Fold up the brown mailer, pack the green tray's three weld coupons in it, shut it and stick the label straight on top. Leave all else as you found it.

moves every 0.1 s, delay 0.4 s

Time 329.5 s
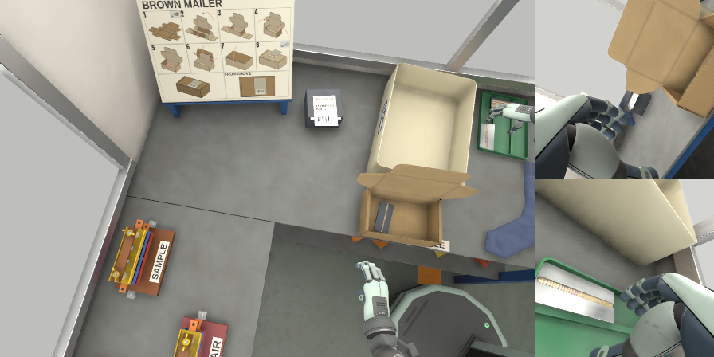C571 R691739382509600500434506575064t512501605i518578605m503578605r490578602e745673313 L557705256484588545483542411056t512495604i518426605m503427605r490426602e584633163

R494502493501518499500t500496500i500504500m500505500r500505500e488506504
R494503493502518499500t500498500i500501500m500502500r500502500e483502505
R494503493502518498500t500496499i500504499m500505500r500504500e480502506
R494502493501519498500t500498500i500502500m500502500r500502500e476505506
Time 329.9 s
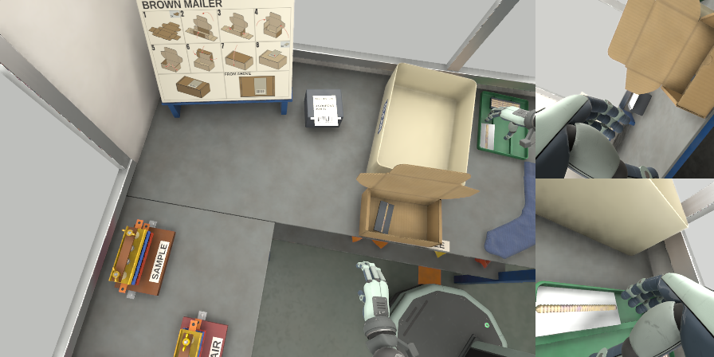C571 R688740380510600499458505590073t512497605i518582606m503581605r490582602e743674313 L557705256484588545483542411056t512495604i518426605m503427605r490426602e584633163

R495503494501519499500t501495499i500505499m500505500r500505500e474504505
R495503494501517499500t501493497i500506497m500507498r500507498e476502505
R497501496501510499500t500491495i500509495m500510496r500509496e483501503
Rt500489494i500511494m500510494r500508495e493502501
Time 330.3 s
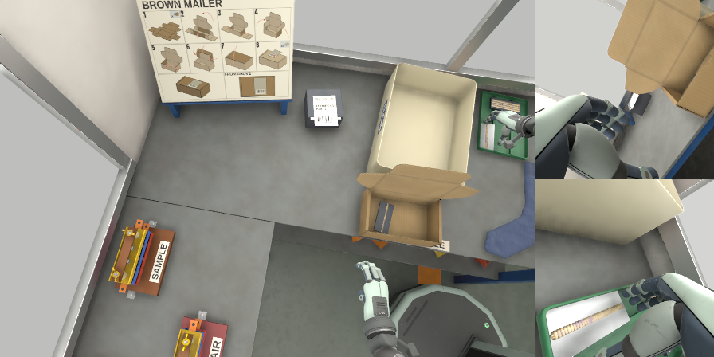C571 R685742377512599498488504599081t512493604i518587605m503586605r490587603e736676316 L557705256484588545483542411056t512495604i518426605m503427605r490426602e584633163

Rt501489493i500511493m500511493r500511493
R501499498500500500500t499492495
Rt500496497
hold
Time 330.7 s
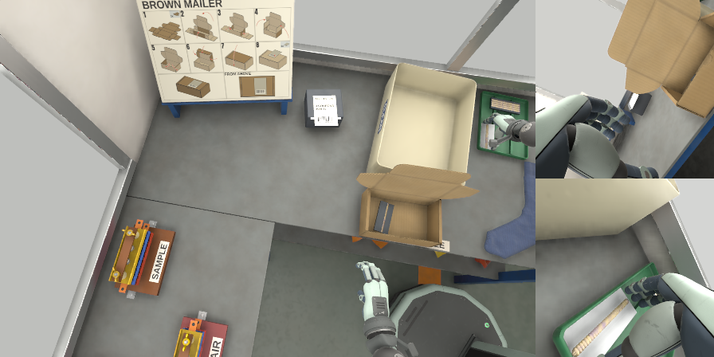C571 R684743375512599497504503600081t513483600i518596600m503596601r489596599e730676317 L556705256484588545483542411056t512495604i518426605m503427605r490426602e584633163

R499500499t500498499i500502499m501501499r500502498
R499504499501501500500t500498498i500502498m501502498r500502498
R500508499502502500500
R500508499t500499499m500501499
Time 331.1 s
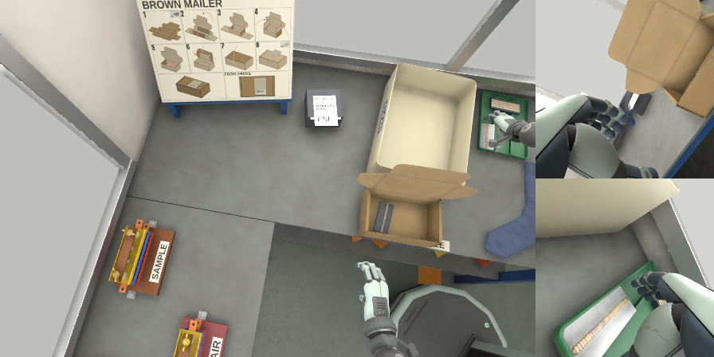C571 R684743375512599497504503600081t513476595i518603596m503604596r489604594e730677317 L557705256484588545483542411056t512495604i518426605m503427605r490426602e584633163

R501505499
R501503499
R501502499
R500501499
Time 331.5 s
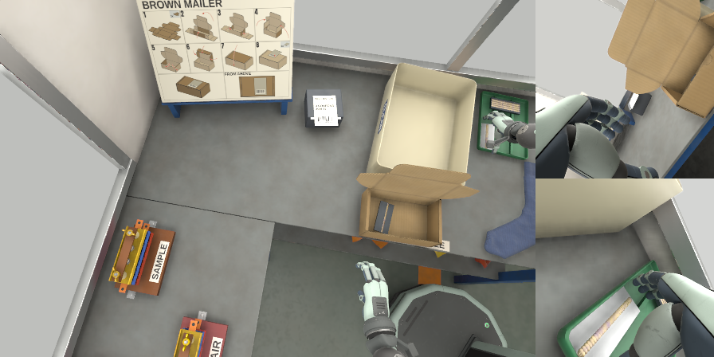C571 R683745375512599498506501600081t513473593i518604594m504606595r489606592e729678317 L557705256484588545483542411056t512495604i518426605m503427605r490426602e584633163

hold
hold
Rt500501500m500499501r500498501
Rt500504503i500497503m500495504r500495504
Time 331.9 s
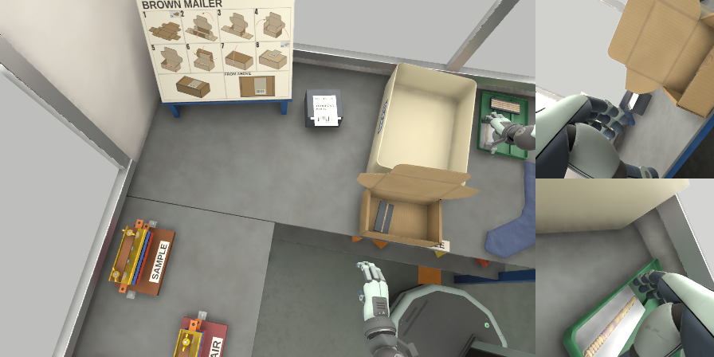C571 R683747375512599498506501600081t513473593i518605594m504606595r489606592e729678317 L557705256484588545483542411056t512495604i518426605m503427605r490426602e584633163

Rt500508506i500493506m500492506r500492506
Rt500509506i500490507m500490507r500490507
Rt500506504i500489507m500489506r500489507
Rt500496497i500493504m500495503r500494503
Rt500494495i500499500m500494503r500494502
